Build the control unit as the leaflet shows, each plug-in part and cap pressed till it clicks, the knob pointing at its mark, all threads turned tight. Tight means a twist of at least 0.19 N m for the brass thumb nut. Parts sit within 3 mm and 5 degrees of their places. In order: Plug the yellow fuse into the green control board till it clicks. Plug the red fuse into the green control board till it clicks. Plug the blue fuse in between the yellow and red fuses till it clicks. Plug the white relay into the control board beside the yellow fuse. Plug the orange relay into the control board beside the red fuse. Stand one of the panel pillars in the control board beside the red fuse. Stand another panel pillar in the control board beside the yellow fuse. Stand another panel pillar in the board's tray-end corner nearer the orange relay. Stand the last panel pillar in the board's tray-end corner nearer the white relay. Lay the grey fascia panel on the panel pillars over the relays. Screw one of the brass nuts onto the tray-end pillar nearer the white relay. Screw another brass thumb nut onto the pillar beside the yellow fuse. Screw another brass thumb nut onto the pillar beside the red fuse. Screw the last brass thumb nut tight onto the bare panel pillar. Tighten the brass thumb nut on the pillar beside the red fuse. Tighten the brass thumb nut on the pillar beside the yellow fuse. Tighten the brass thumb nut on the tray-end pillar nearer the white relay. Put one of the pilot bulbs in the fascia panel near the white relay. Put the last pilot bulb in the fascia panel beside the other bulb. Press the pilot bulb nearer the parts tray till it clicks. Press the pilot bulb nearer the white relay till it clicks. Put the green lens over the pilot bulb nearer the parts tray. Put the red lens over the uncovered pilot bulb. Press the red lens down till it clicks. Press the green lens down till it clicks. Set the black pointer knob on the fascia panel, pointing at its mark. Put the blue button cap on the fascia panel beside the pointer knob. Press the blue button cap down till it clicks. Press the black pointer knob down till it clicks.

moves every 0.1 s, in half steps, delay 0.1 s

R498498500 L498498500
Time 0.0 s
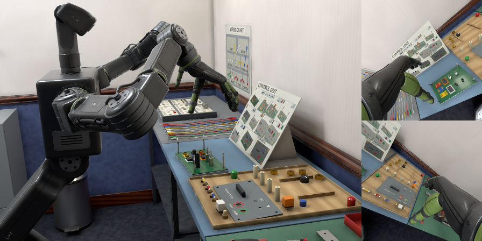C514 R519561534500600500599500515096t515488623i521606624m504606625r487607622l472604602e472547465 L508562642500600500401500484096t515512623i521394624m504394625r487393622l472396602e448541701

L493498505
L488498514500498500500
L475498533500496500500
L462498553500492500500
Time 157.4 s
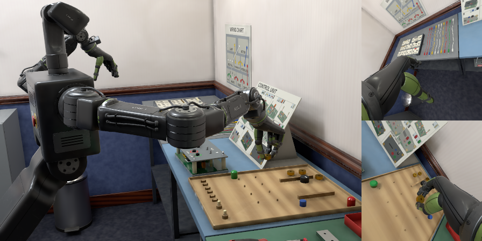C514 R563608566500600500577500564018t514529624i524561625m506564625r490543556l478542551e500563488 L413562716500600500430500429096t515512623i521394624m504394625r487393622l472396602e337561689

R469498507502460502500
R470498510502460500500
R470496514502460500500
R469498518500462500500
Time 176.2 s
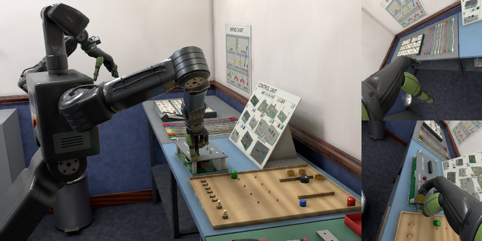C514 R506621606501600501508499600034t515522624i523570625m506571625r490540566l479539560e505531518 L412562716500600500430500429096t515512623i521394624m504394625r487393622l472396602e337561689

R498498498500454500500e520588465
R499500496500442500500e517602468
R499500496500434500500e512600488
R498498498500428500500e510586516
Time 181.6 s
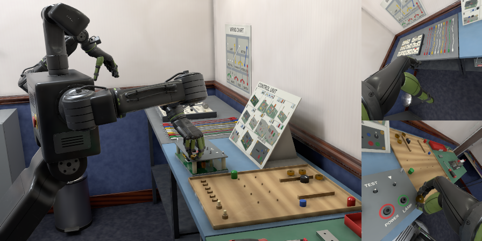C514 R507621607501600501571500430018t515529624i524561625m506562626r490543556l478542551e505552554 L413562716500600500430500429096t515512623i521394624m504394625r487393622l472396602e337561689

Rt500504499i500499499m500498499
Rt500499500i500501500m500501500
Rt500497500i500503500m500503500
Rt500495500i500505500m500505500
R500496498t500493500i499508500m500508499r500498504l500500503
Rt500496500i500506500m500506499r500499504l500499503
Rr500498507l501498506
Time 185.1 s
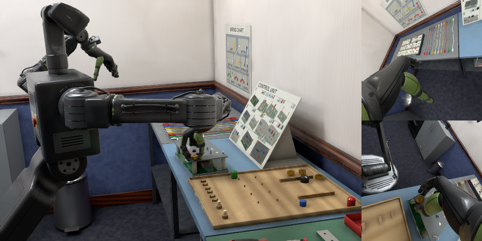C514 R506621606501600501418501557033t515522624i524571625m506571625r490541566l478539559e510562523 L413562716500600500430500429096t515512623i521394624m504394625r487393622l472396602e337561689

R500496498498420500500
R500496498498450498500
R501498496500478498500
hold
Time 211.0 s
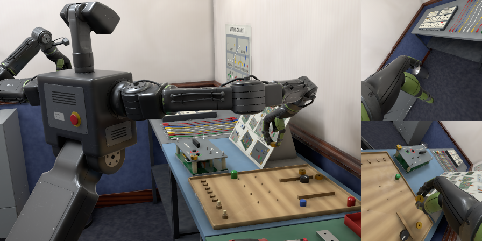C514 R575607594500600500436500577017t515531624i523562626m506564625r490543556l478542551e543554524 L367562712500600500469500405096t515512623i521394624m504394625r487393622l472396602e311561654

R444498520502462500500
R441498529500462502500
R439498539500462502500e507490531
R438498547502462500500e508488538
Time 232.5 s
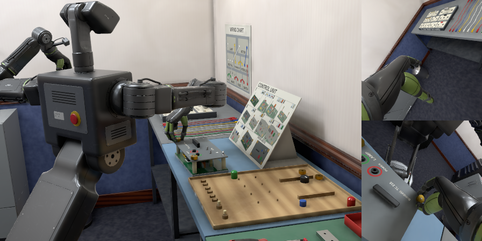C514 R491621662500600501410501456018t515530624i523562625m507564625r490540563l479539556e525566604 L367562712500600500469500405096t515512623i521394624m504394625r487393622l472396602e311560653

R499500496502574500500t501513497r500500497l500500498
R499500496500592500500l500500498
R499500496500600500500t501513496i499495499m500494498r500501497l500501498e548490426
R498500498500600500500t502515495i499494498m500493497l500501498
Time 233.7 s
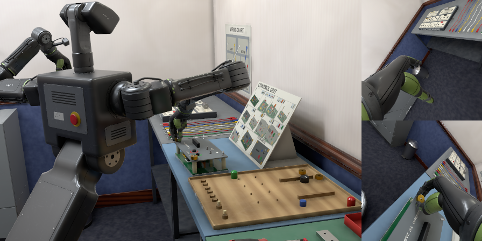C514 R490620662500600501462499593017t515531624i523562625m506565625r490542556l478542551e541548580 L366562712500600499469500405096t515512623i521394624m504394625r487393622l472396602e311560654

R502500498500574500500t502514496i499493498m500490497
R502500498500584500500
R502498500500596498500i499492497e473520559
R502498500500604498500m499490496
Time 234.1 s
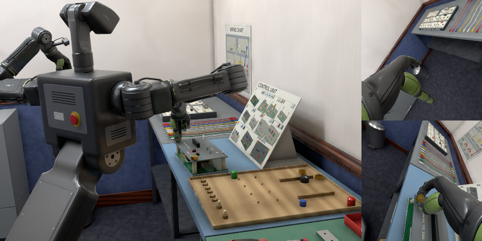C514 R490621662499600501515499599017t515531624i524562625m507565625r490543556l478542551e539551584 L367562712500600500469500405096t515512623i521394624m504394625r487393622l472396602e311560654

R502498498500604498500e449512581
R502498498502602500500 Le497498495
R502496498502602500500
R503496496500602500500e440518564
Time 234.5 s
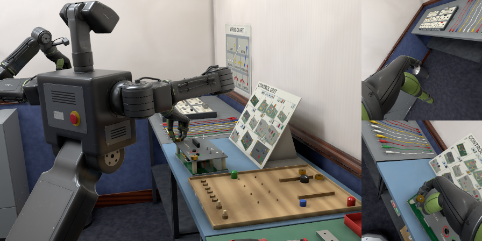C514 R490621663499600502579499561017t515530624i524561625m506564625r490543556l478542551e530555599 L367562712500600500469500405096t515512623i521394624m504394625r487393622l472396602e311560653

R503496496498602498500t500513496i499495498m500493497e434480563
R503496496500588498500t500510497i499496499m500494498e440466552
R503496496500570498500t500511497e454470534
R501494496500544500500
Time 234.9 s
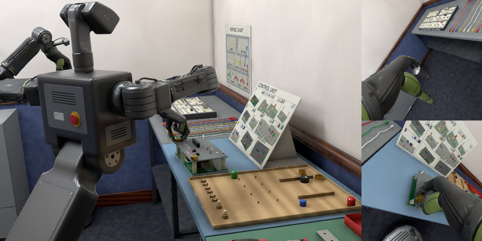C514 R490621663500600501600500494017t515530624i524561625m506564625r490543556l478542551e518554612 L367562712500600500469500405096t515512623i521394624m504394625r487393622l472396602e311560654

hold
Rt501513497i499495499m499493497
Rt501514496i498494498m499492496
R501496496t501513496m500493497
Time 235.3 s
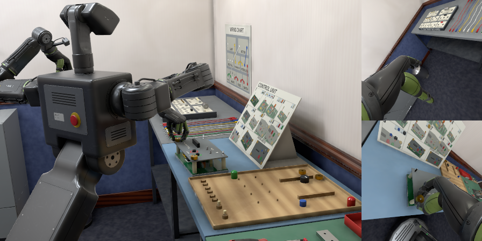C514 R490621663500600501597500474018t515530624i524561625m506564625r490543556l478542551e514552614 L367562712500600499469499405096t515512623i521394624m504394625r487393622l472396602e311561654

Rt500505498i500498499m500497499
Rt500499500i501501500m501501500
Rt500497500i501503500m500503500
Rt500496500i500505500m500505500
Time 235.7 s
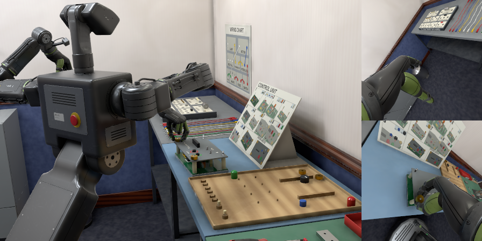C514 R490621662500600501597500475020t516528624i524562625m507565625r490543556l478542551e514552614 L367562712500600500469500405096t515512623i521394624m504394625r487393622l472396602e311561654

Rt499494500i500508500m500506500r500498504l500499503
Rt499496500
Rr500498507l501498506
Ri499501500r500500504l501499503
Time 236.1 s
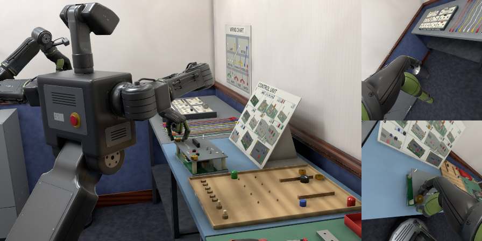C514 R490621662500600501597500475032t515523624i524570625m507571625r490541559l478541553e514552614 L367562712500600500469500405096t515512623i521394624m504394625r487393622l472396602e311561654

R500500498502488500500r500500504l500500502
R500500498500472500500r500500502l500500502
R502498498500454500500r500500502
R502498498500442500500r500500502
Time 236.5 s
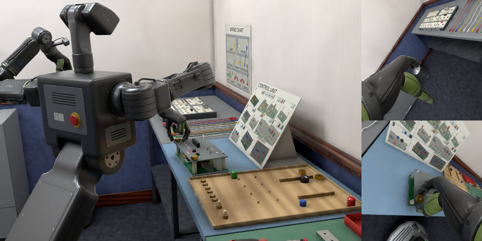C514 R490621662500600501599500489033t515523624i523571625m507571625r490541564l478540557e516552613 L367562712500600499469500405096t515512623i521394624m504394625r487393622l472396602e311561654

R501498496500422500500l500500502e533472469
R501500496500404500500r500499501
R500498498500394500500r500499501e553472441
R501500496500392502500l501499501
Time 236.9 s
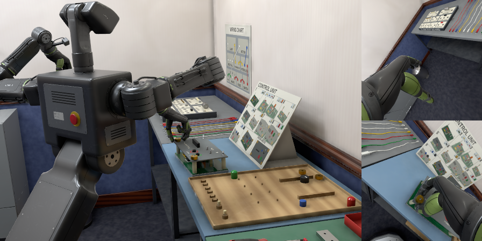C514 R490621662500600501587499549033t515523624i523571625m507571625r490541566l478540559e523547606 L367562712500600500469500405096t515512623i521394624m504394625r487393622l472396602e311560654

R501498496500392502500e556482422
R501500496500392500500
R500498498500398500500e534484436
R500500498498404502500
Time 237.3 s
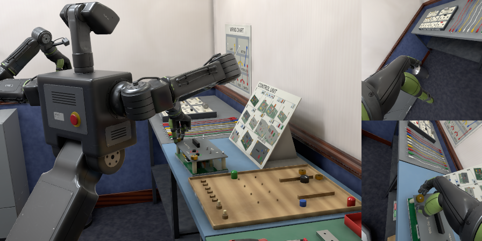C514 R490621662500600501525499597033t515523624i523571625m507571625r490540566l479539560e535543590 L367562712500600500469500405096t515512623i521394624m504394625r487393622l472396602e311560654

R500498498500418502500e502458476
R502498500500440502500
R504498501500456502500e480456509
R504498499500460500500e487476508
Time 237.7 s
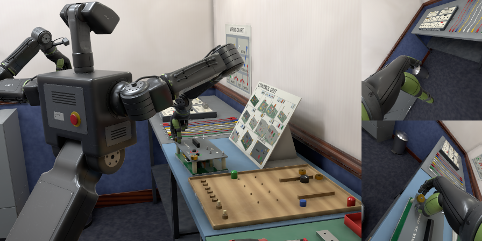C514 R490621662500600500471500596033t515523624i523571625m507571625r490540566l479539560e536535584 L367562712500600500469500405096t515512623i521394624m504394625r487393622l472396602e311560654

R504498499502460500500e509516493
R500498498500460500500e527556484
R498498498500452500500e533594483
R498500498500442500500e526606488
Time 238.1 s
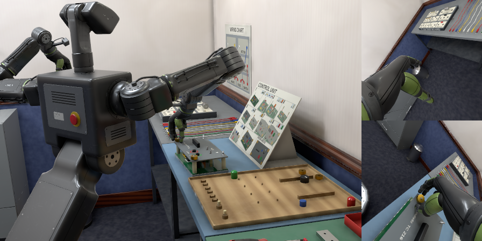C514 R490621662501600501445500583033t515523624i523571625m507571625r490540566l479539560e537538583 L367562712500600500469500405096t515512623i521394624m504394625r487393622l472396602e311560654

R501500496500436502500e512602500
R500498498500426500500e498598516 Le502504500
R502496498500410500500
R502498498500396500500
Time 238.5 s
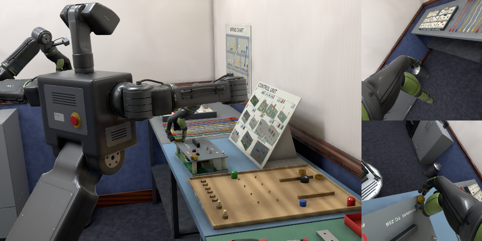C514 R491621662501600501411500546033t515523624i523571625m507571625r490540566l479539560e540560583 L367562712500600500469500405096t515512623i521394624m504394625r487393622l472396602e311561654

R500498498500390500500
R500496498500398500500
R502496498500414500500
R502496498500440498500e458492550
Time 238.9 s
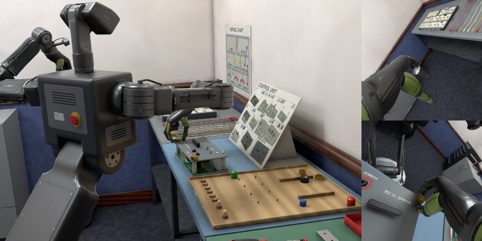C514 R491621662499600501404500473033t515523624i523571625m507571625r490540566l479539560e531567598 L367562712500600499469499405096t515512623i521394624m504394625r487393622l472396602e311561654

R502496498500472498500
hold
hold
Rt500510500i500491500m500490500
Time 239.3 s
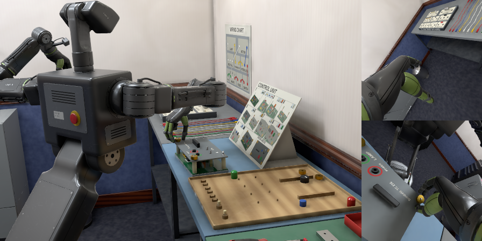C514 R491621662500600501411500454033t515523624i523571625m507571625r490540566l479539560e525566604 L367562712500600500469500405096t515512623i521394624m504394625r487393622l472396602e311560653

Rt501503500i500499500m500499500
Rt500502500i500498500m500497500
Rt500499500i500496500m500495500
Rt500499500i500496500m500495500
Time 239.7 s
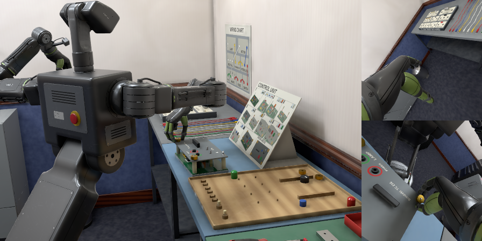C514 R491621662500600501411501455025t515527624i523567625m507567625r490540566l479539560e525566604 L367562712500600499469500405096t515512623i521394624m504394625r487393622l472396602e311560653

Ri500496500m500495500
Rt500502500i500499500m500498499
Rt501508498i500497499m499495498r500500498l500501498
Rt501514496i499495498m499493496r500500497l501500497
Rt501511497m499493497
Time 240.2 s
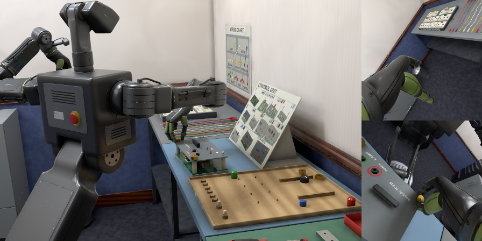C514 R491621662500600501411501455019t515529624i524562625m506564626r490540565l479539559e525566604 L367562712500600500469500405096t515512623i521394624m504394625r487393622l472396602e311560653

R500498498500510500500r500500497l501500497
R499498496500534500500m500493498r500500497
R499500496500562500500l500500497e539502455
R501500496500584500500r500500497l500500498
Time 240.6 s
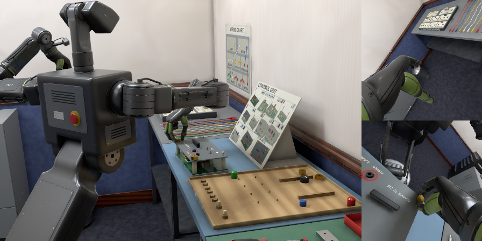C514 R491621662500600501404501471018t515529624i523562624m506563625r490540561l479539555e527566602 L367562712500600499469499405096t515512623i521394624m504394625r487393622l472396602e311560653

R501500496502598500500t500511497l500500498e554494421
R501500496502602500500t501513497i500495499m500492497r500501497l500501498
R501500496500596500500t501514496m500491496l500501498e536472437
R500502498500586500500t502515496i499494498m500490496e525452453
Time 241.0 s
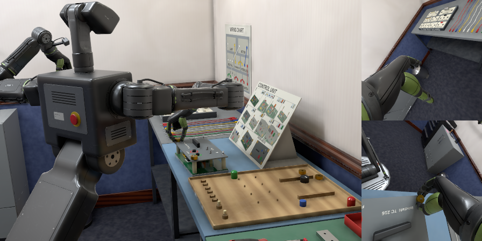C514 R491621662500600501408500540018t514530624i524562625m506564625r490540558l479540553e538565587 L367562712500600500469500405096t515512623i521394624m504394625r487393622l472396602e311560654

R501502496502576500500t502514496r499501498l500501499
R501502496500568498500
R503502496500564500500e499446496
R503502496500560500500r500502499l500501499
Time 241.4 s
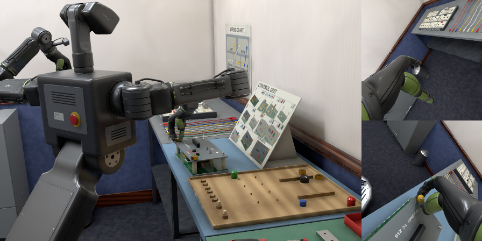C514 R490621662500600501442499582017t514530624i523561624m507563625r490541556l478541551e542555579 L367562712500600499469500405096t515512623i521394624m504394625r487393622l472396602e311561654

R503502496500560500500
R503502496500564498500
R503500496500570498500
R502500498500578498500e487514532
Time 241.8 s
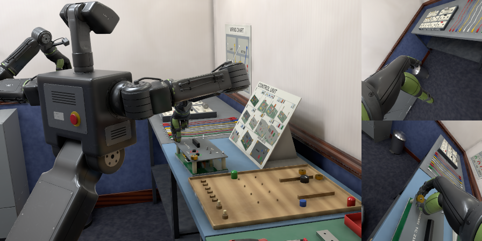C514 R490621662499600501478499597017t515530624i524562624m507564625r490543556l478542551e541549580 L367562712500600499469500405096t515512623i521394624m504394625r487393622l472396602e311560654

R502500498500590498500
R502500498500598498500
R502498498502602500500e456516574
R502498498502604500500
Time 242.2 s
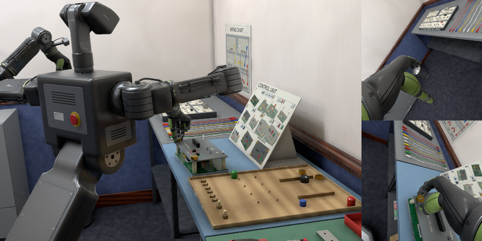C514 R490621662499600501548499587017t515530624i524562624m507564625r490543556l478542551e537553589 L367562712500600500469500405096t515512623i521394624m504394625r487393622l472396602e311561654

R502498498500604498500t501513496
R502496498500602498500t500509498i499496499m499492497e441522570
R503496496500602500500e436498565
R503496496500596500500e439474555
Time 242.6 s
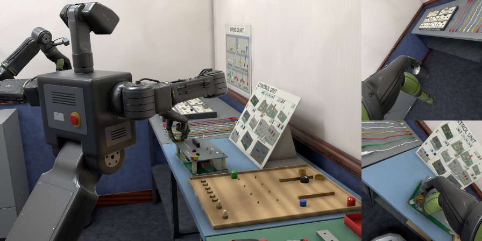C514 R490621663499600502596500530018t515530624i524562624m506563625r490543556l478542551e526558604 L367562712500600500469500405096t515512623i521394624m504394625r487393622l472396602e311561654

R501496496500582498500t500511497e445464544
R501496496500560498500t500512497
R501496496500532500500t500510497m500493497e480494515
hold
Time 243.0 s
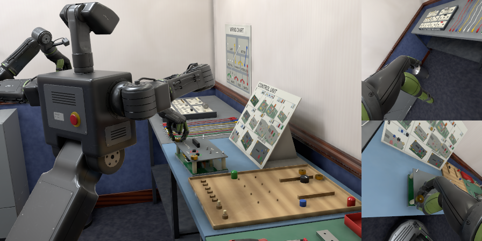C514 R490621663500600501597500476018t515530624i523562625m506563625r490543556l478542551e515553613 L367562712500600499469499405096t515512623i521394624m504394625r487393622l472396602e311561654

Rt500511497
Rt500513497i499495499m500492497
Rt500509498i499497499m500494498
Rt500502500i500499500m500499500
Rt500498500i500502500m500501500
Rt500496500i500504500m500503500
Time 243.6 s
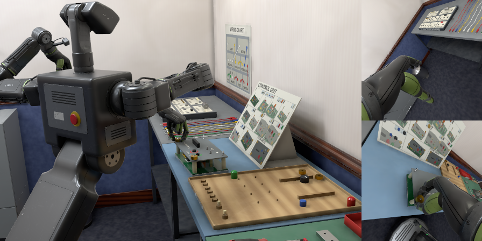C514 R490621663500600501597500474019t515529624i524562625m506564626r490543556l478542551e514552614 L367562712500600500469500405096t515512623i521394624m504394625r487393622l472396602e311560654

Rt500494500i500506500m500507500r500500501l500500501
Rt500494500i500507500m500507499r500498504l500498504
Rt500497500i500505500m500504499r500499504l500499503
Rr500498506l501498505
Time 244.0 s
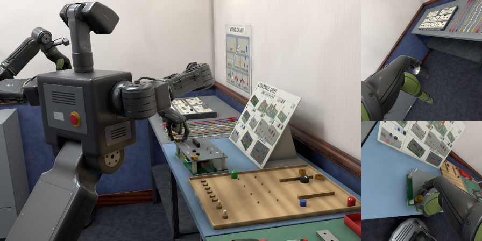C514 R490621662500600501597500475032t515523624i524569625m506571625r490542558l478541553e515552614 L367562712500600500469500405096t515512623i521394624m504394625r487393622l472396602e311560654

R500498498500496500500l501500503
R500498498500482500500r500500504l500500503
R502500498502466500500r500500502l500500502
R500500498502450500500r500500502
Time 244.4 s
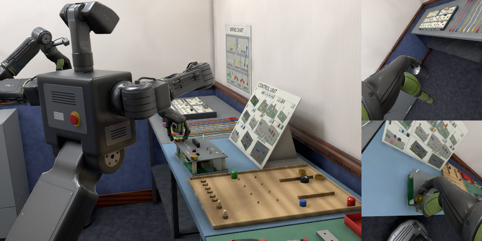C514 R490621662500600501599500484033t515522624i523571625m506571625r490541563l478540557e515552613 L367562712500600499469500405096t515512623i521394624m504394625r487393622l472396602e311560654

R500498498500436500500r500500502l500500501
R500498498500416500500r500500502l501500501e538474463
R500500498500400500500
R501498496498394500500e554472437
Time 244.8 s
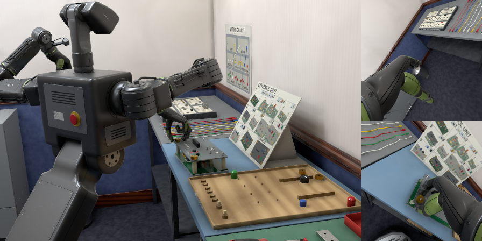C514 R490621663500600502593499537033t515522624i523571625m506571625r490541566l478540558e521548608 L367562712500600499469500405096t515512623i521394624m504394625r487393622l472396602e311560654

R501498496498394500500l500499501
R501498496500394502500e552484425
R501500496500396502500
R500500498500402502500e531482440
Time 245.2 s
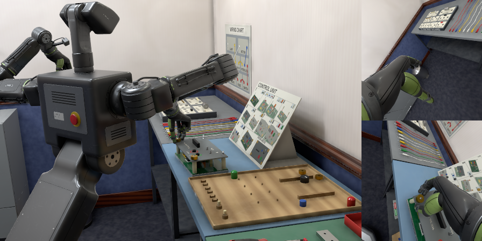C514 R490621662500600501538499592033t515522624i523571625m506571625r490541566l479539559e533544593 L367562712500600500469500405096t515512623i521394624m504394625r487393622l472396602e311560654

R500500498500408502500
R502498498500428500500e501470482
R504498499500448502500t499500500e488456498
R502500498500460502500
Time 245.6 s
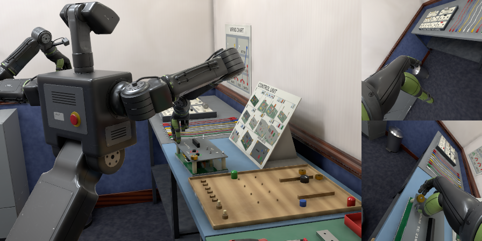C514 R490621662501600500479500598033t516523624i523571625m506571625r490541566l479539560e537538584 L367562712500600500469500405096t515512623i521394624m504394625r487393622l472396602e311561654

R504498501500462500500
R502498500500462500500e502506500
R502498500502458500500e524556487
R501500496500450502500e536594479
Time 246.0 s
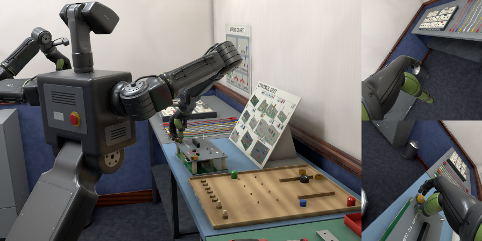C514 R490621662500600501452500588033t515523624i523571625m506571625r490541566l479539560e535534585 L366562712500600500469500405096t515512623i521394624m504394625r487393622l472396602e311560654

R501500496500444502500e529606482
R501500496500442500500e515598494
R500498498500430500500e498588514
R500498498500410500500
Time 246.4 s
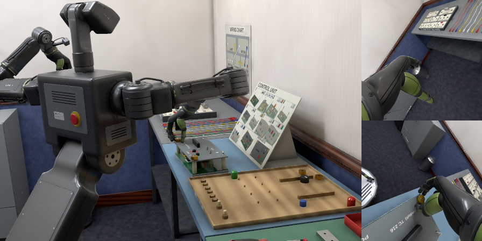C514 R491621662500600501421500562033t515523624i523571625m506571625r490541566l479539560e541554581 L367562712500600500469500405096t515512623i521394624m504394625r487393622l472396602e311560654

R500500498500396500500
R502498500500392500500e449520581
R502498498500392500500
R500496498500392500500e433494583
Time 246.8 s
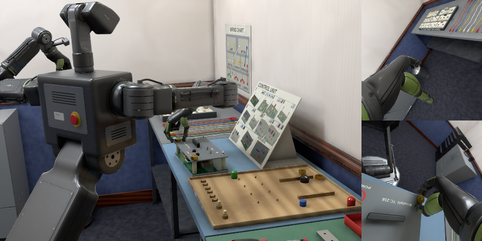C514 R491621662500600501400500491033t515523624i523571625m506571625r490541566l479539560e534565594 L367562712500600500469500405096t515512623i521394624m504394625r487393622l472396602e311561654

R500496498500402500500e432484577
R502496498500420498500
R504496499501448496500
hold
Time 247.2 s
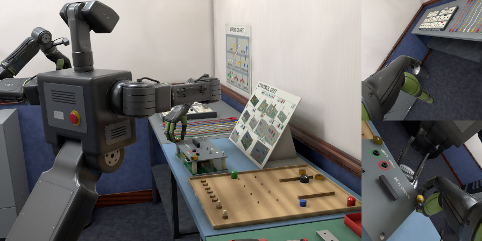C514 R490621662499600501426500432033t515523624i523571625m506571625r490541566l479539560e521563609 L367562712500600500469500405096t515512623i521394624m504394625r487393622l472396602e311560653

R502498498500496498500
Rt500501500
Rt500510500i500490500m500490500
Rt500504499i500499500m500498500r500500499
